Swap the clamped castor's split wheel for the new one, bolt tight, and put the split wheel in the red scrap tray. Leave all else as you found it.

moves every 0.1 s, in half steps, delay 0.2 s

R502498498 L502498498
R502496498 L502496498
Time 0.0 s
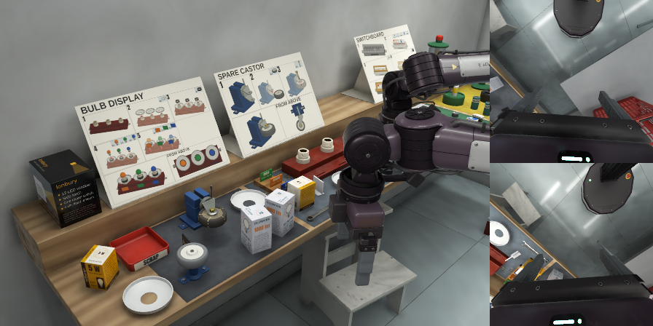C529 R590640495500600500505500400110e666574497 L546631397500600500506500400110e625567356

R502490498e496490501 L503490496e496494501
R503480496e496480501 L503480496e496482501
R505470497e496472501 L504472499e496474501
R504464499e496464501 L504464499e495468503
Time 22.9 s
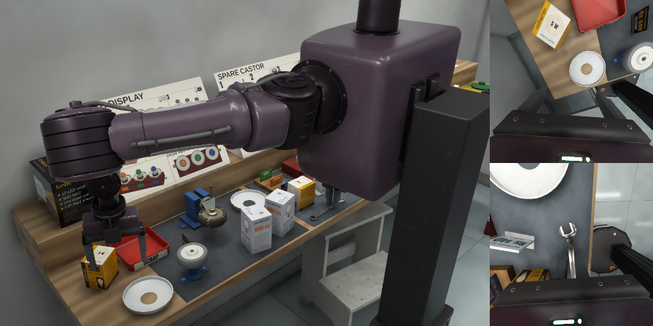C529 R570704548500600500570500428013e621580560 L430669440501600500596500527097e449565378

hold
hold
hold
hold
hold
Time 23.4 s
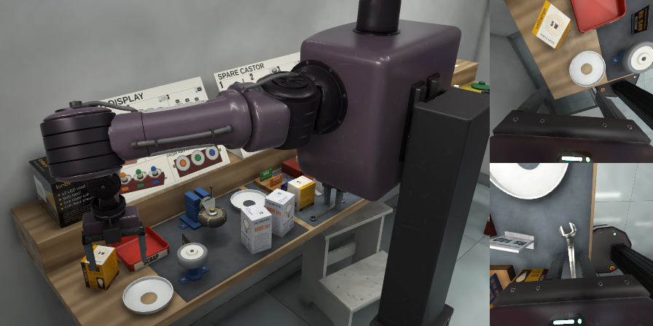C529 R570704548500600500570500428030e621580560 L430669440501600500596500527097e449565378

R500494498
R500482498
R496456497500502500500
R489422492500504500500
R472398485500510500500e510466500
R449394475500516500500
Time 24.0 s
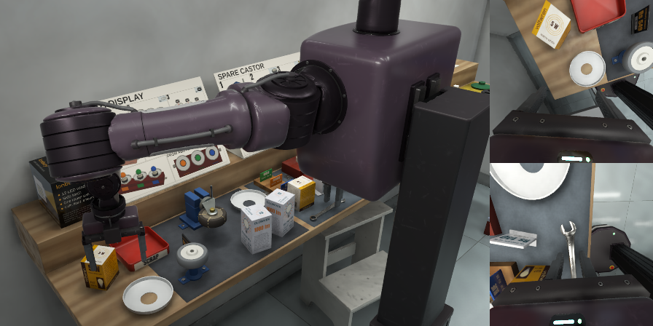C529 R569697548500600500569500428030e625576558 L430669440501600500596500527097e449565378

R427404465500522500497
R408422458500526498500
R395442452498530498500
R387458446498532500500
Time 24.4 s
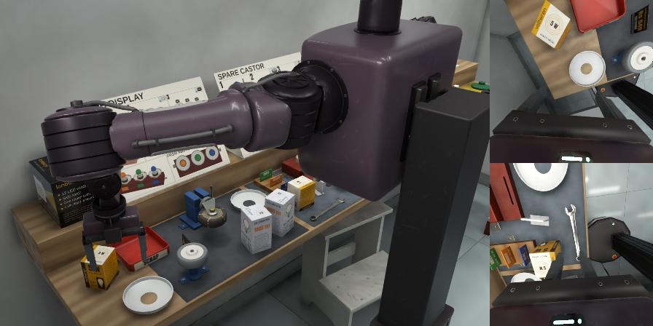C529 R556675542499600501559501419030e616572562 L430669440500600500596500527097e449565378

R385470446500534500500e359500508
R384480444500536500500e355492495
R384490444500536500500e353486479
R383498446500536500500e366494467
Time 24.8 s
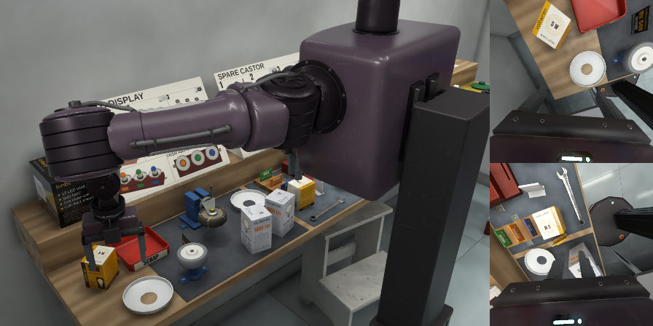C529 R530667531500600501537500407027e586571565 L430669440501600500596500527097e449565378

R383504448500536502500e376502454
R383510446500534502500e386514444
R385516446500534502500e392522433
R389522449500534502500e401528424
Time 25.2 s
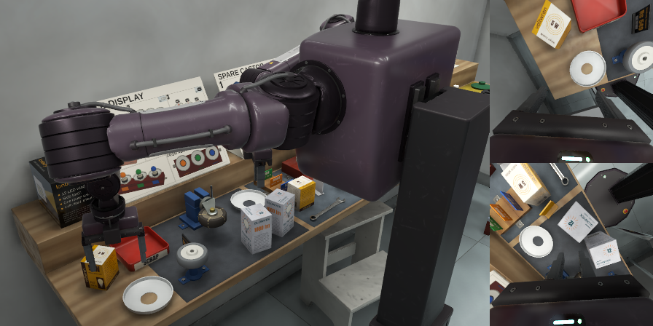C529 R504667520500600500510500401027e558571555 L430669440501600500596499527097e449565377

R406524458500528502500e421528428
R434524469500520502500e441522439
R464518484500512502500e468516462
R489508496
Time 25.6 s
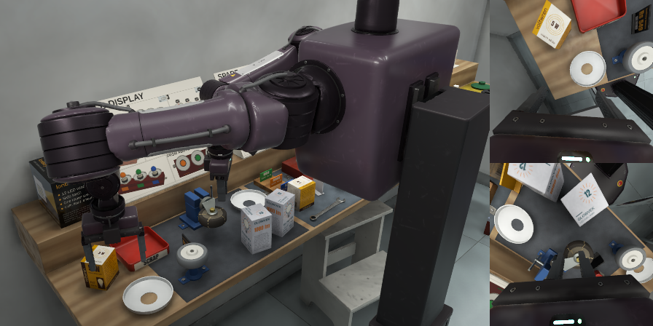C529 R481672509501600500487500401027e540577541 L430669440501600500596499527097e449565377

hold
hold
hold
hold
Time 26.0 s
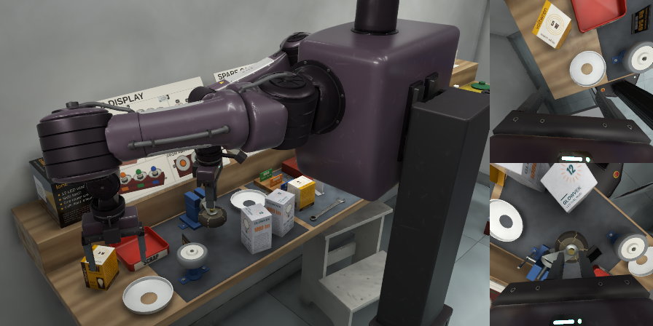C529 R477674508500600500483500401027e539578539 L430669440501600500596500527097e449565378

hold
hold
hold
R506498501
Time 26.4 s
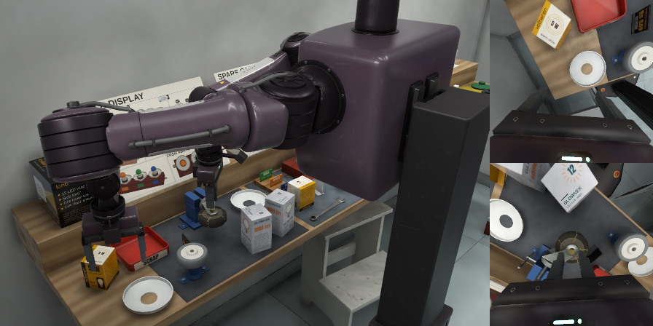C529 R477674508500600500484500401027e539578539 L430669440501600500596499527097e449565378

R506498501
hold
hold
R504512499500498500500
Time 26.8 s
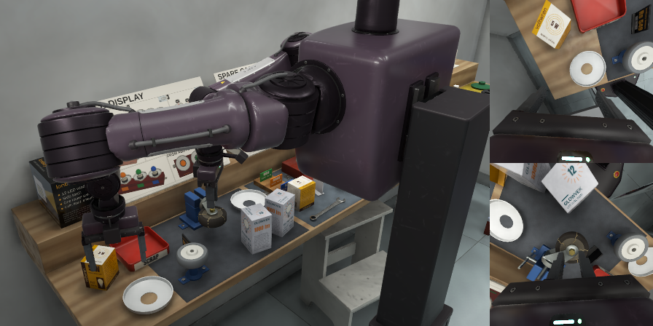C529 R478674508500600500484500401027e539578539 L430669440501600500596500527097e449565378

R504524499500496500500
R504524499500496500500
R502516498
R502508498
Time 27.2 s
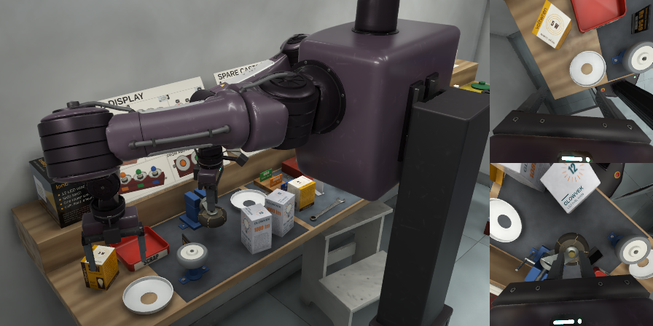C529 R478678508500600500486500401027e539580538 L430669440501600500596499527097e449565378

R504502501
hold
R504498501500500500473
hold
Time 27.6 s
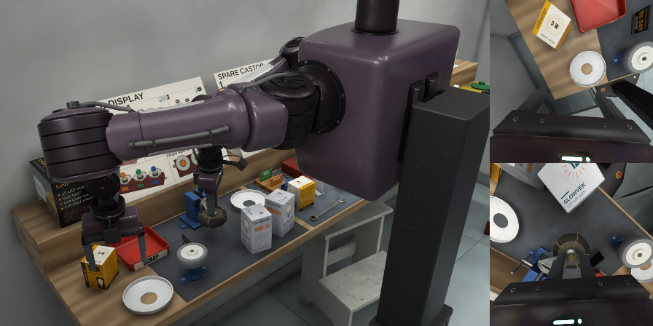C529 R478679508500600500486500401027e539580538 L430669440501600500596499527097e449565378

R502498498
hold
hold
hold
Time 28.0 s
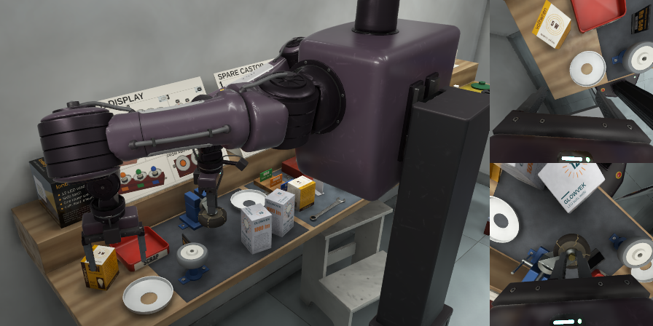C529 R478679508500600500486500401012e538580538 L430669440501600500596499527097e449565378

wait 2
R504498501502454500500
R504498501502406500500
R504498501500390500500e486466489
R504498501500390500500
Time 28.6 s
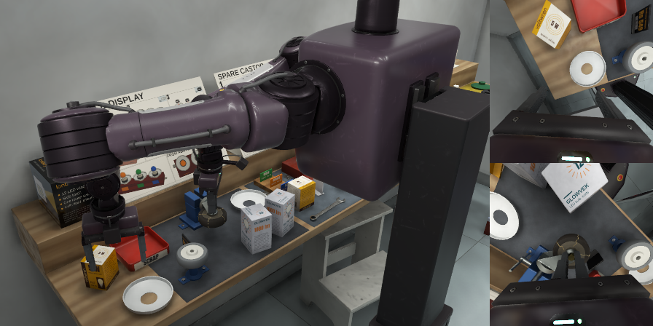C529 R478679508500600500521500402012e538578537 L430669440501600500596500527097e449565378

R504498501500390500500
R504498499500390500500e485468483
R506498499500390500500
R506498499500390500500
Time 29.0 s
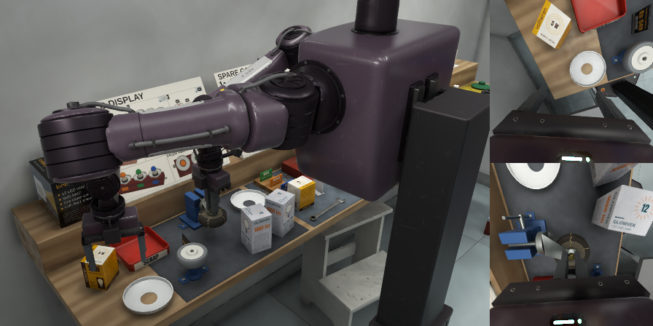C529 R477679508500600500581500441012e535570535 L430669440501600500596499527097e449565377

R506498499500388500500
R506498499500388500500e493494491
R508498499500390500500e498508498 Le499496508
R508498499500390500500e497504495 Le497500508
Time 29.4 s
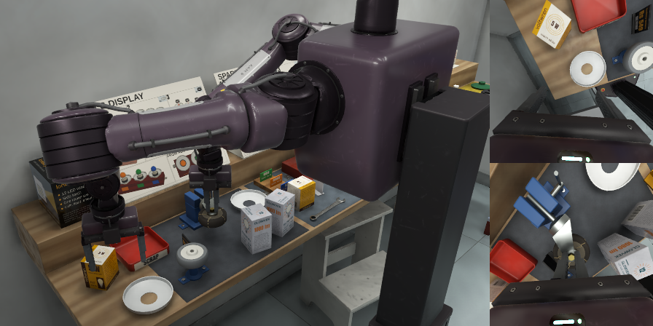C529 R477679508500600500595500532012e533565533 L430669440501600500596499527097e449565377

R508498499500390500500e497500495
R508498499500390500500e497504495 Le500508502
R508498499500390500500e498506498
R510498500500390498500e496506497
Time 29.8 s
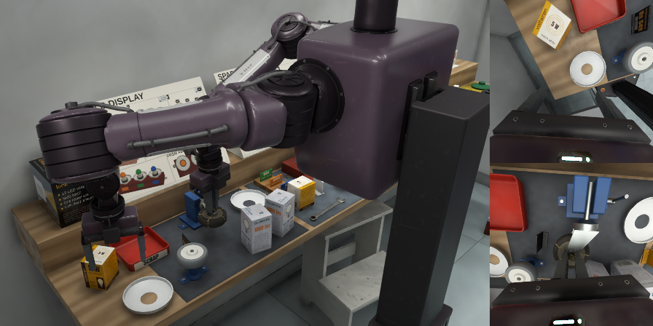C529 R477679508500600500539500592012e533565533 L430669440501600500596499527097e449566377

R510498502500390498500e498508498 Le497496506
R510498502500388498500e496506497
R510498502502390500500e497500495
R510498502500390500500
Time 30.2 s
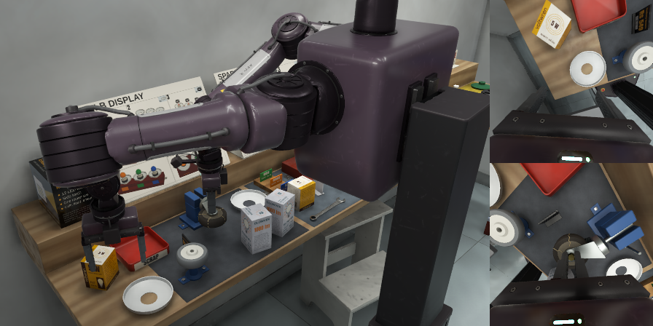C529 R477679508500600500467500594012e533565533 L430669440501600500596499527097e449566377

R510498504500390498500e496504497
R508500503502390498500e498516498
R508498503502390498500e493500491
R508500503502398498510
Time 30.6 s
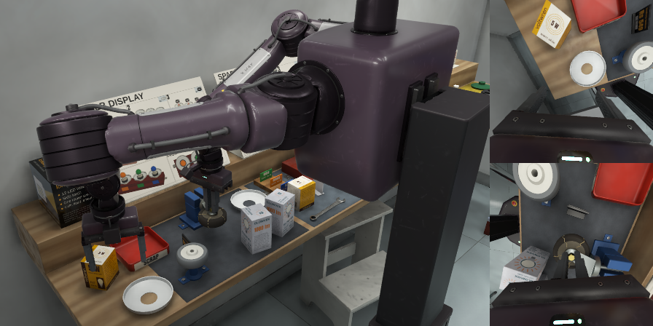C529 R477679507499600500404499528012e533565533 L430669440501600500596499527097e449566377

R508500503502436498509
hold
hold
R504498503500510500500
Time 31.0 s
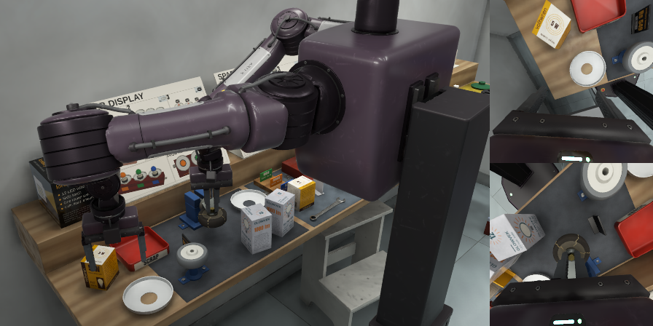C529 R478679508500600500402500479021e532562531 L430669440501600500596499527097e449566377

R502498500500548500500
R502498498500592500500
R502498498500612500500
R502498500502614500500
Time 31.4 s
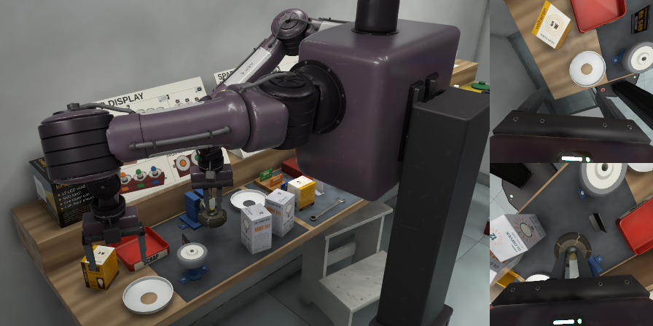C529 R478679508500600500401500515021e533565533 L430669440501600500596499527097e449566377

R504498501502614500500
R504498501500614502500
R502500500500614502500
R504500501500614500500
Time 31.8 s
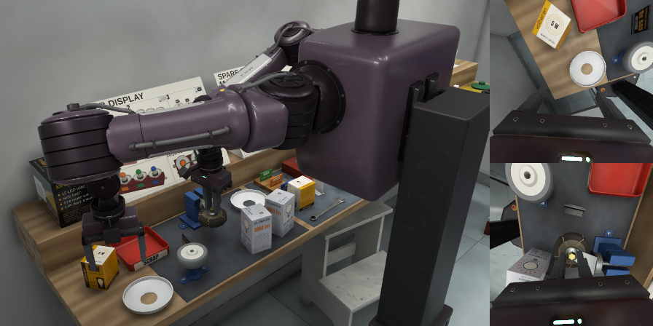C529 R478679508500600500448500585021e536573537 L430669440501600500596499527097e449566377

R502498498500614500500
R502498500500614500500
R504498499500614500500
R504498499502614500500
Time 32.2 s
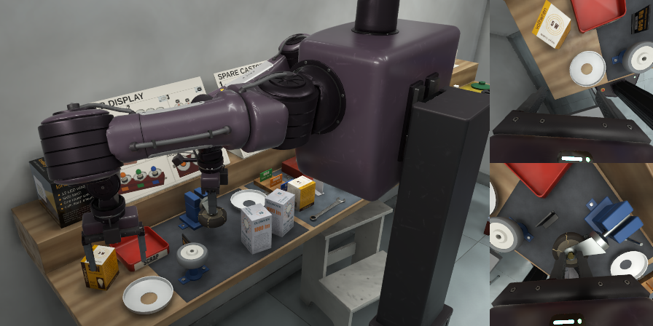C529 R477679508500600500532500595021e539581538 L430669440501600500596499527097e449566377

R504500501502616500500e503524494
R502500500500614502500e499510496
R502498500500614502500e496496497
R504498501500614500500e497500495
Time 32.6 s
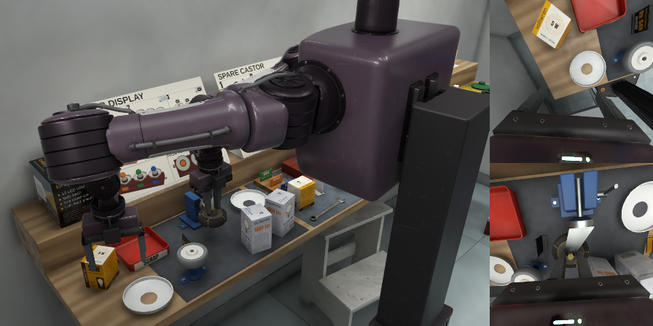C529 R478679508500600500593500537021e540586538 L430669440501600500596499527097e449566377

R504498499500614500500e497500495
R504498499500614500500e497502495
R504498501500614500500e497502495
R504500501500616500500e495498495
